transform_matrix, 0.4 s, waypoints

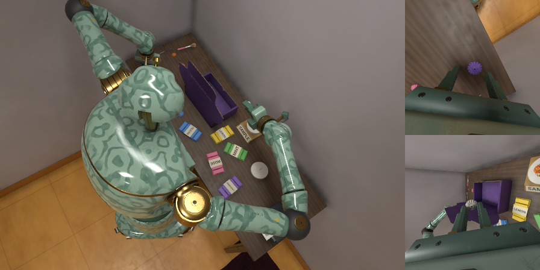R 479 -9 257, 13 87 -48, 23 -50 -84, 23. L 282 483 35, -1 1 -100, -70 71 1, 60. Base. Camera -26 -336 1200, 28 30 -91, 84 -53 8
right matrix: 0.965 0.229 0.129 0.479 0.001 -0.495 0.869 -0.009 0.263 -0.838 -0.478 0.257; gripper: 0.023
left matrix: -0.714 -0.700 -0.005 0.282 -0.700 0.714 0.007 0.483 -0.001 0.009 -1.000 0.035; gripper: 0.060
base: 0.000 0.000 0.000

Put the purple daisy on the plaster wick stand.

right gripper: 0.017
left matrix: -0.714 -0.700 -0.005 0.278 -0.700 0.714 0.007 0.486 -0.001 0.009 -1.000 0.015; gripper: 0.046
